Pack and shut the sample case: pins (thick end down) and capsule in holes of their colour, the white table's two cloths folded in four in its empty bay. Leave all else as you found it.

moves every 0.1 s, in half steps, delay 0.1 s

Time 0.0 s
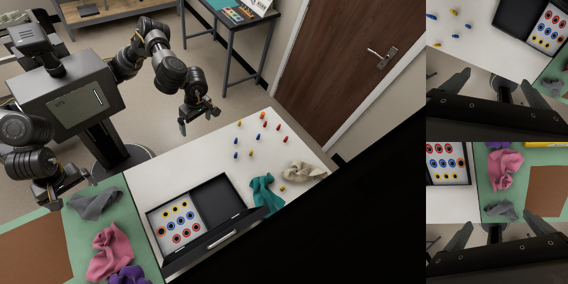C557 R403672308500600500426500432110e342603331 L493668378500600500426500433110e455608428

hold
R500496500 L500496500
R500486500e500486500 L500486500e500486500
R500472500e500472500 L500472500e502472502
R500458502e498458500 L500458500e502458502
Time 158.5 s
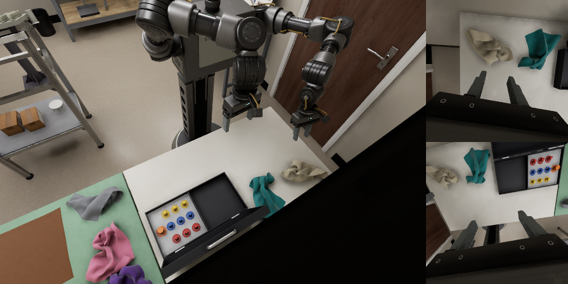C557 R530652364502600496419500441088e470574390 L604699386512594468406500465043e629618456

R506604489495482495500 L441558488487502494497
R506602489495482495491 L439558488487502494500e472536468
R504604488495482493500e491572446 L439556490485500494500e468536465
R504604488495482493492e491582446 L439556490484500496496e466540465
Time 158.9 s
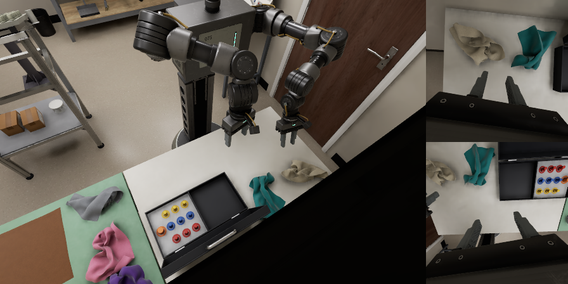C557 R531673361506600493427500431069e468586381 L592710383516590459406500465040e624626450

R504604488495482493500 L439564486484502496500
R506602487495482495494 L444570480487502494500
R510592483495484495500 L463570477489500494500
R512584483497486496496 L479568475488500496500
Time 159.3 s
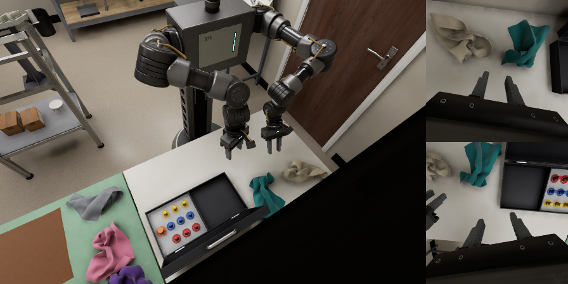C557 R532694359511599491436500423055e468601373 L581724380518585451406501466036e616637443

R510568483497488496500 L493558475490500499500
R508554485497490496500e508532489 L501548480494500499497e498558502
R505538491 L502534484496500497497
R505522495498496498500 L503524490
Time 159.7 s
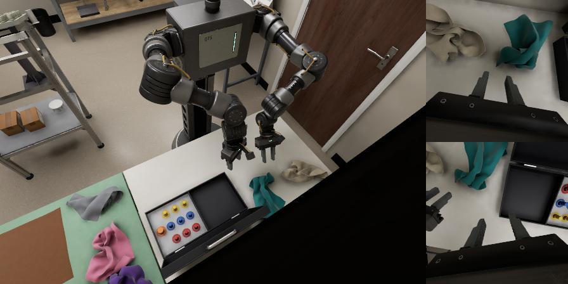C557 R534705356514599490442500419051e470609370 L581733376519583447406500466033e614648442

R502510498
hold
R500500500
L500500500
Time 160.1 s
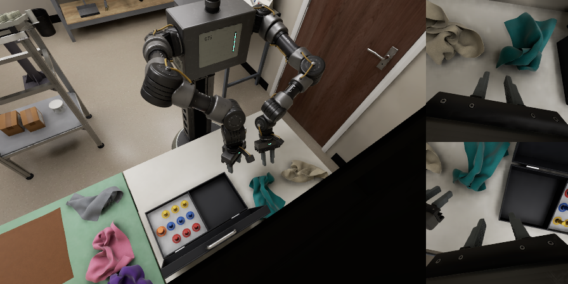C557 R535707355514598490443500418051e470610370 L581736375520582446406501466033e614649442

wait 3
L500500500500500498500
L500502498501498496500
L501506496503496492500
L501508492504494488497e466520485
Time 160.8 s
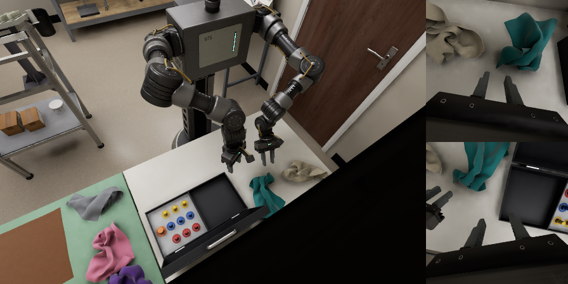C557 R535707355514598490443500418051e470610370 L581736374523582447406503465033e611650441

L501510490504492486500e462528485
L501510490504490484500e456526482
L503512492506490485500
L501510490506490483496
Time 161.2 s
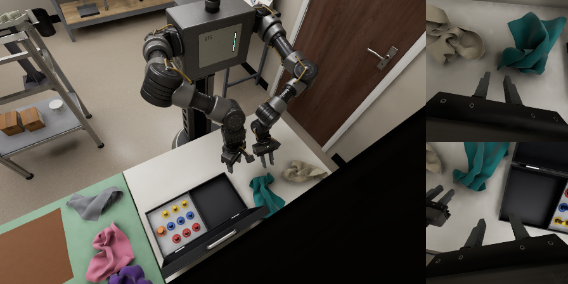C557 R535707355514598490443500418051e470610370 L582738372534581452410514460030e603654438

L501510490504490482500
L502510488504492482500
L506510485504492484500
L509512481504492486500
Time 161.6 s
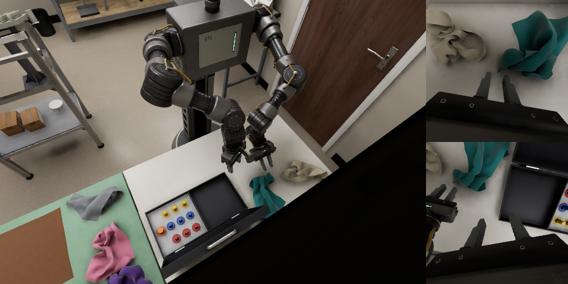C557 R534707355514598490443500418051e470610370 L582740370544578456414524456026e592657434

L512510473503494490500
L514510470501496494500e470522498
L512506473501498496500e486522502
L510506483
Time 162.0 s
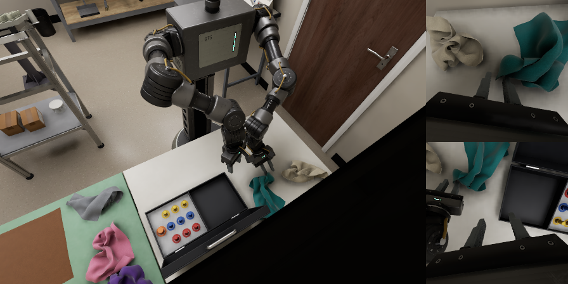C557 R534707355514598490443500418051e470610370 L585743364551576460418531452026e585661433

L505502491
hold
hold
L500500500500500500474
hold
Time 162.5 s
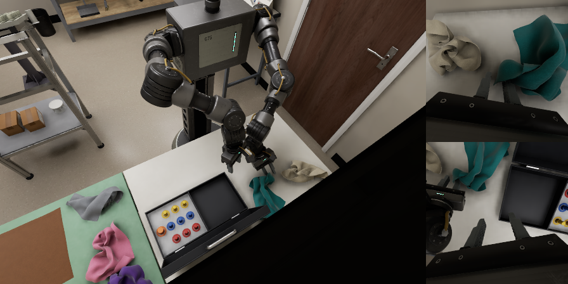C557 R535707355514598490443500418051e470610370 L585743363551576460418531453026e584662433

hold
hold
hold
hold
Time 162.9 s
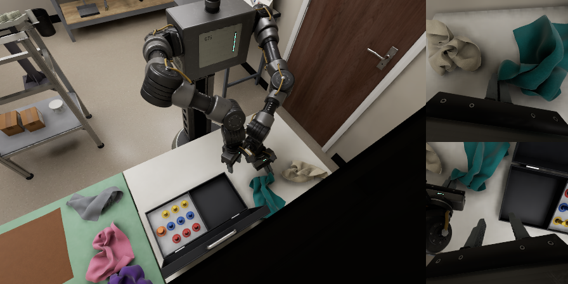C557 R535707355514598490443500418051e470610370 L585743363551576460418531453002e584662433

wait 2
L499492504500502502500
L501484508499504504500
L504470515501508508500
L506462519503512510500
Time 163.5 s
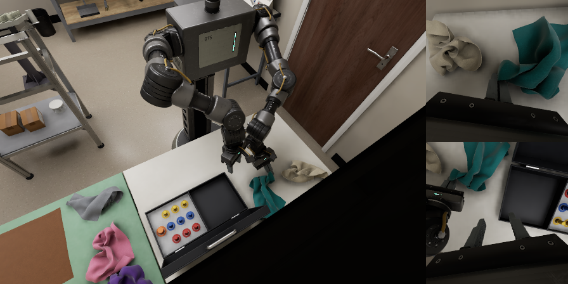C557 R534707355514598490443500418051e470610370 L585741364549577459416529454002e589659434

L505458525502514512500
L504460529502516512500
L504466533504518513500
L503470535505520511500
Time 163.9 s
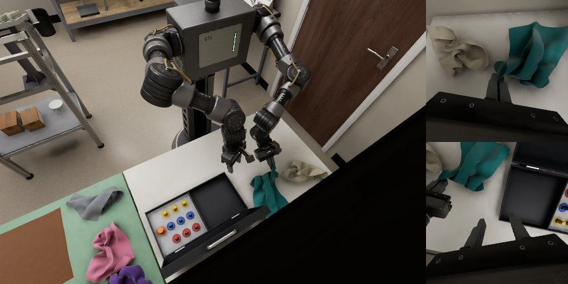C557 R535707355514598490443500418051e470610370 L586732370537582455409522465002e604653438

L501474534505520509500
L501476536505520509500
L501478536507520509500
L503478539507522509500
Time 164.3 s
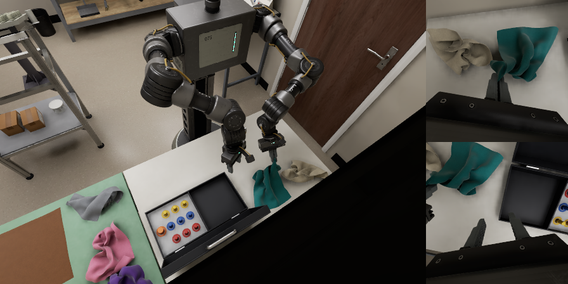C557 R535707355514598490443500418051e470610370 L587728376527585454404518477002e616649444

L503476539507522509500
L503476541509522509500e548474533
L500476542509522509500
L500474544509524509500
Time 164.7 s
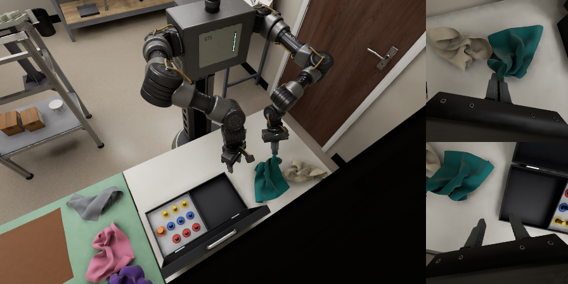C557 R535707355514598490443500418051e470610370 L587723384515588455401513493002e625645450

L502474547509524509500
L502472547509524509500
L502472547511524510500
L502472547511524508500
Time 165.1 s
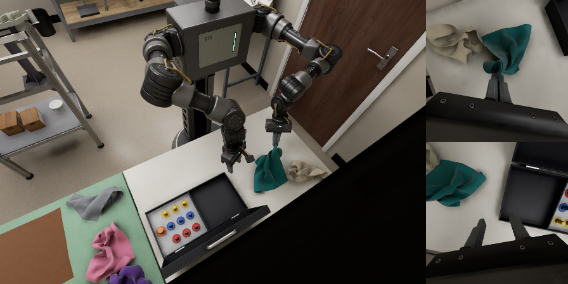C557 R535707355514598490443500418051e470610370 L587717395501592460401506512002e634641458

L502474543509522507500
L501480536509518505500
L501484526507512505500
L502490516506508503500
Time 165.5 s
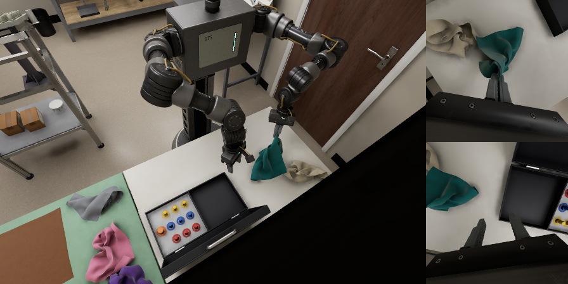C557 R535707355514598490443500418051e470610370 L588712402492594466403501524002e639639464

L501496508
L499498504500502500500
L500500502
hold
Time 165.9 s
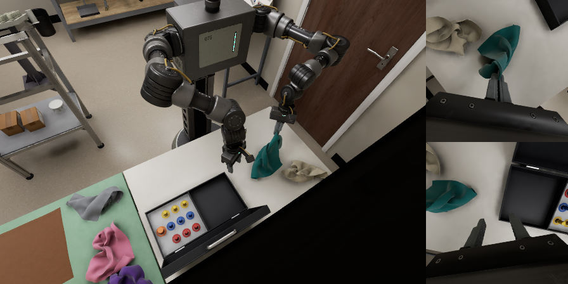C557 R535707355514598490443500418051e470610370 L588712403491594467404500526002e640638465

hold
hold
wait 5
R500498500500498498500 L500492498
R500496502498496498497 L501484496
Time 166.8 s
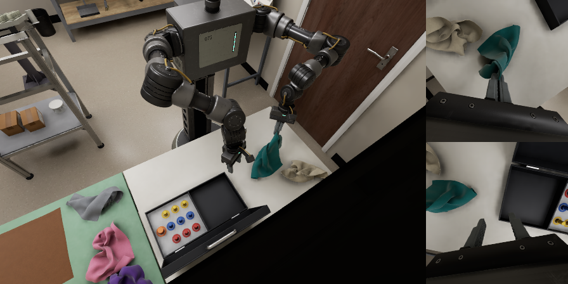C557 R535707355515598490443500418051e470610370 L588711403491594467403500526002e640638465

R500492502497492494500 L501472492498500502500
R499490504493488491500 L501460490
R499486504492484487500 L502446486496500501500e501458504
R501484504492480485497 L502434484494500501500e496434503
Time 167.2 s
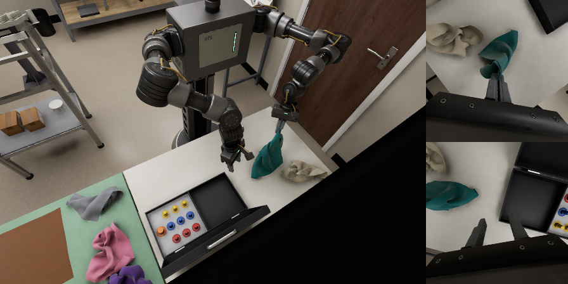C557 R535704356523596487451500413045e465609369 L588703401490593465403500526002e640633465

R501482504492478483500 L502428482494500501500e497430508
R501482506490476481500 L502428482494502501500
R501480508490476481500 L502440484
R501480508493476479497 L504452488496500501500
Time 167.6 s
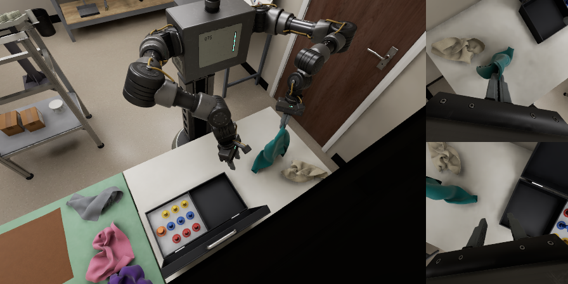C557 R535701357535592486464500407045e455609368 L589691398490592461404500527002e639622466

R503480508495476479500 L501460490496500501500
R503482508495476479500 L501460492496500501500
R503482508495476479500 L501462494496500501500
R501484508495476477500 L503462494496500501500
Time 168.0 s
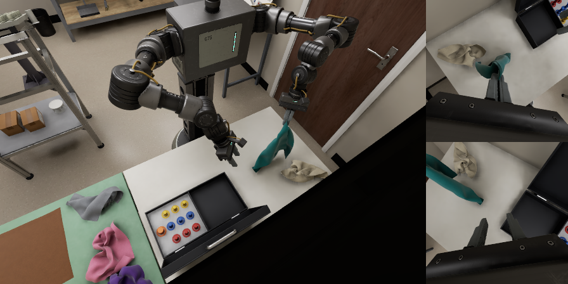C557 R536698359550586490480500402042e444612368 L589683396489590459404500526002e639618468

R503484510497476477500 L503462494496500501500
R502484512499476478500e453520502 L503460496496500501500
R504484513499474478500 L503462496496500501500
R504484513499476478500 L501458496494500501500e500464516
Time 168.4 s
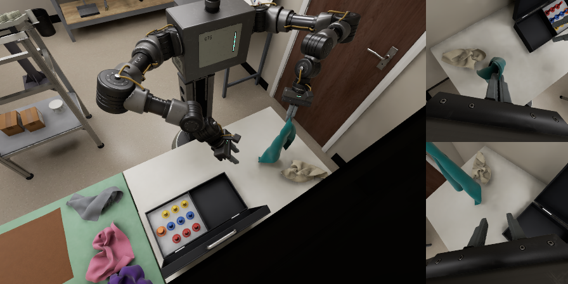C557 R536694361566576499499500400042e434616368 L590674395488589456403500526002e639614469

R504486513501476478500 L503440496492500503500e499448526
R502484514503476478500 L503420496490500503500e500444532
R500484514503478478500 L503412496487502504500e500456530
R502486512503478480500 L503414496487502504500
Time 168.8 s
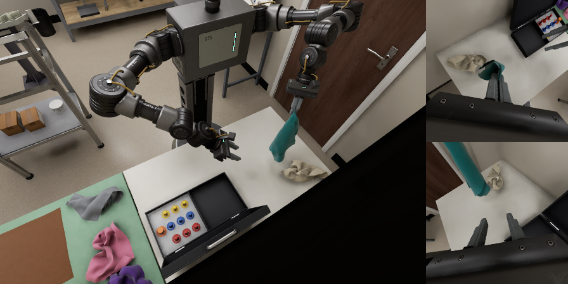C557 R537691363574566510514500401042e427622368 L590661394486586450404500526002e639604475

R503490510502482484500 L503428496490500503500
R503492508502486486500 L503444496492500501500
R501494506503490490500 L501460496496500501500
R499496504503492494500 L500474498498500502500
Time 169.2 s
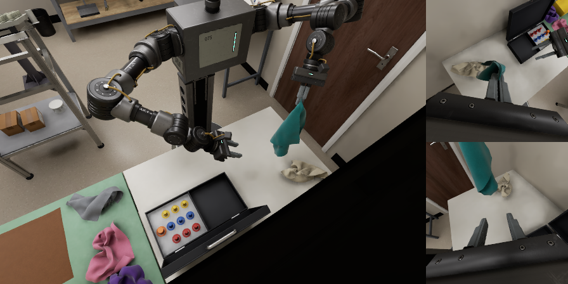C557 R537690365579559519524500403042e425626368 L591649393485582445404500526002e639599478

L500486500
L502494500498500500500
hold
hold
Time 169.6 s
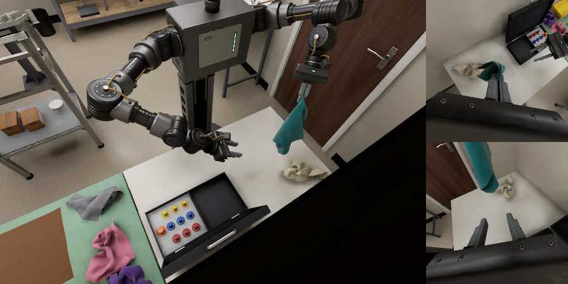C557 R537689365579558521526500403042e425626368 L591647393485582444403500526002e639599478

hold
hold
hold
hold
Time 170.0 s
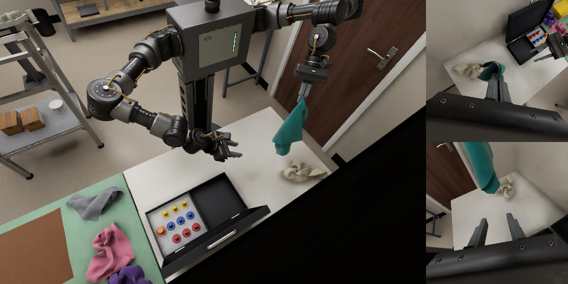C557 R537689365579558521526500403042e425626368 L591647393485582444403500526002e639599478

hold
hold
hold
hold
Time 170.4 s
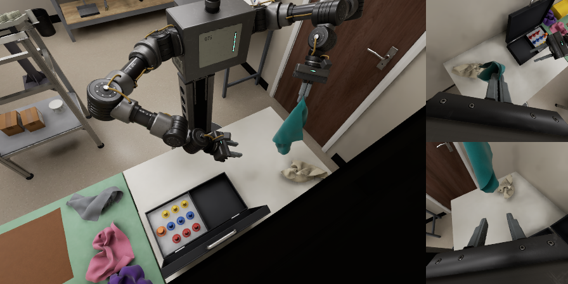C557 R537689365579558521526500403042e425626368 L591647393485582444403500526002e639599478

hold
hold
hold
hold
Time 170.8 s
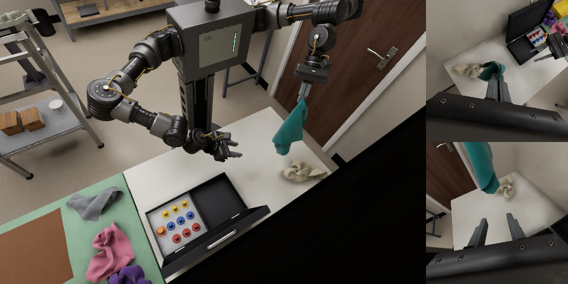C557 R537689365579558521526500403042e425626368 L591647393485582444403500526002e639599478

hold
hold
hold
hold
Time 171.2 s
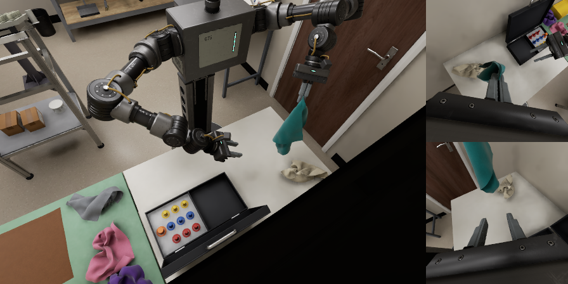C557 R537689365579558521526500403042e425626368 L591647393485582444403500526002e639599478

hold
hold
hold
hold
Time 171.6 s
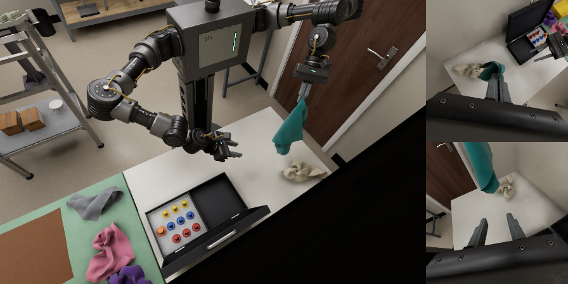C557 R537689365579558521526500403042e425626368 L591647393485582444403500526002e639599478

hold
R500500502500502500500 L498502498502498500500
R501502504500504500500 L499504494504496501500
R503504508500508500500 L498508486506492499500e479484479
R503508510500510502500 L497510479510486497500e467476471
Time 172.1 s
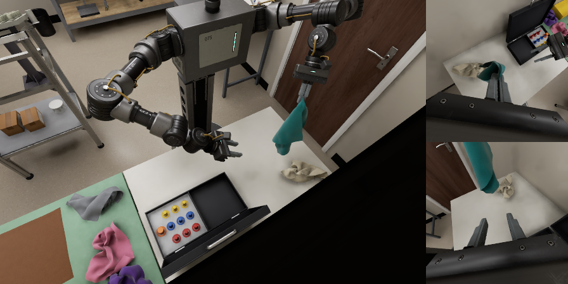C557 R538690366579558519523500403042e425626368 L591648392487583446403500523002e637598476

R502510514499514504500 L495512475513482496500e459474462
R502512516499514504500 L496512473514480498500e451472461
R504512517500516502500 L496514471514480498500e446468463
R506512517500516502503 L498514471514480498500e443468462
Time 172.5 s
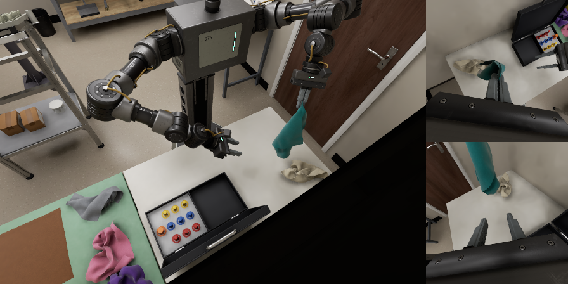C557 R538692369579560512515500401042e425627368 L590650387494588452401500512002e628592469

R508512517499516504500 L496514471514480498500e443478458
R508514517499514504500 L496514471514480500500e445488456
R508516519499514504500 L494516473516480500500e443490458
R508516519500516502500 L496516473516480500500e439488460
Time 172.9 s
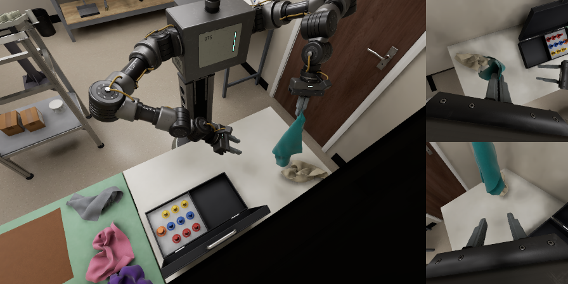C557 R540695373579562502503500400045e427627368 L589654380501593463400500497002e616589461

R508516519500516502500 L493514475514478500500e439492462
R507516521500516502504 L493514475514478502500e437498459
R509516521499514504500 L493514475516480502500e435504459
R509518521499514504500 L496516473516480502500e431506460
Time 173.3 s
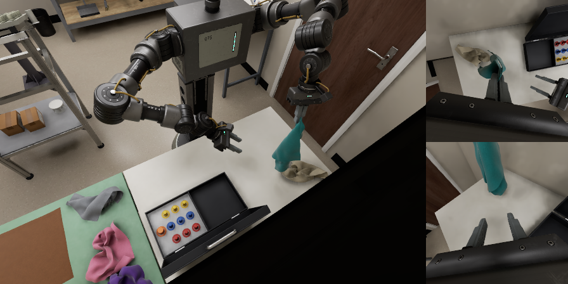C557 R541698376578563495493500400049e431628366 L588656376504596472401500484002e604588452

R510518519500514502500 L495516475514480502500
R508516515500512502500 L495512479510484503500
R506510513500508502500 L494508485508488503500
R505506509500506502500 L497504492504492501500
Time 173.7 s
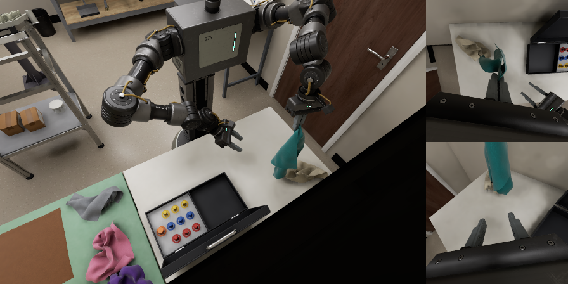C557 R543701380576564487484500401049e437630365 L586659371505598482404500471002e592591445

L498502498502496500500
L498500500500498500500
hold
hold
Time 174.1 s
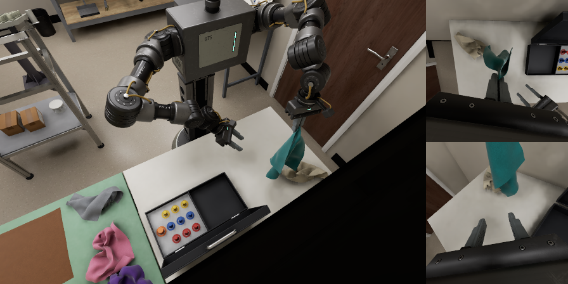C557 R543702380575564486483500402049e438630365 L586660370505598483405500469002e590592444

R500500500
hold
hold
hold
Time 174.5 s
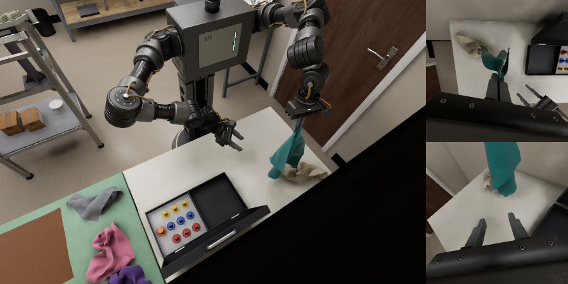C557 R543702380575564486483500402049e438630365 L586660370505598483405500470002e590592444

hold
hold
hold
hold
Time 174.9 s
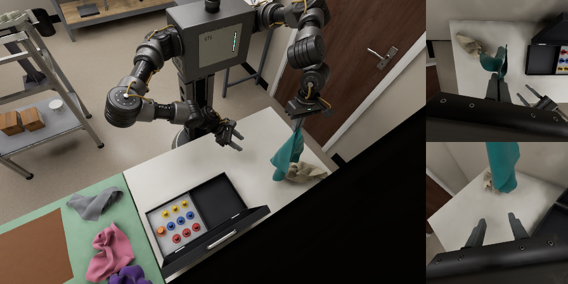C557 R543702380575564486483500402049e438630365 L586660370505598483405500470002e590592444

hold
hold
hold
hold
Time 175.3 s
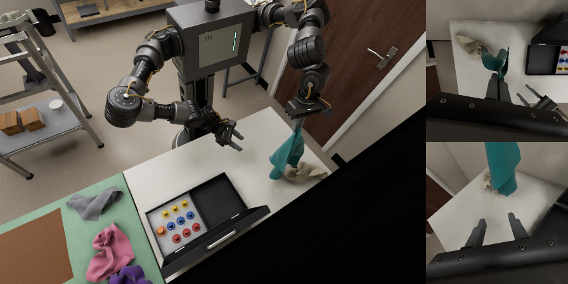C557 R543702380575564486483500402049e438630365 L586659370505598483405500470002e590592444

hold
hold
hold
hold
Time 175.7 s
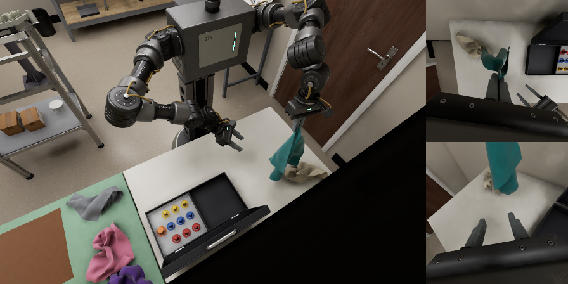C557 R543702380575564486483500402049e438630365 L586659370505598483405500470002e590592444

hold
hold
hold
hold
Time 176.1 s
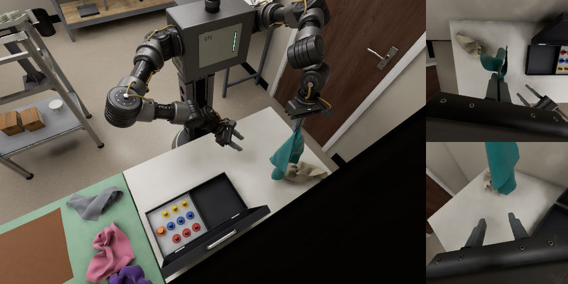C557 R543702380575564486483500402049e438630365 L586659370505598483405500470002e590592444

hold
hold
hold
hold
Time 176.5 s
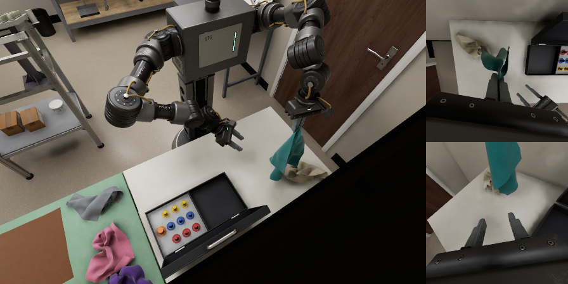C557 R543702380575564486483500402049e438630365 L586660370505598483405500470002e590592444

hold
hold
hold
hold
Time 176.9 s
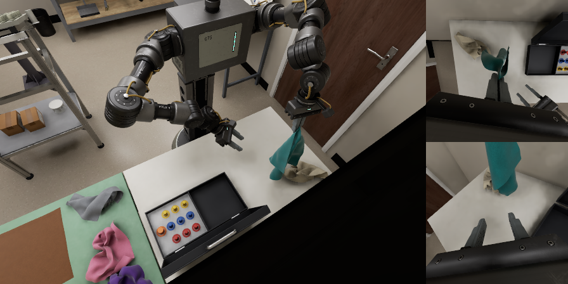C557 R543702380575564486483500402049e438630365 L586659370505598483405500470002e590592444

hold
hold
hold
hold
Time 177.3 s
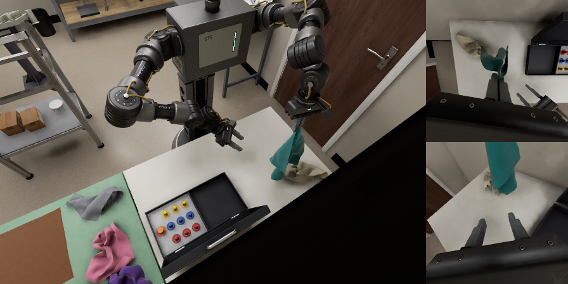C557 R543702380575564486483500402049e438630365 L586660370505598483405500470002e590592444

L502498500500502500500
R500500500 L502500500500506500500
R500500498500498498500 L502500502500512500500
R501500496500498498503 L504500503500516500500e509490509
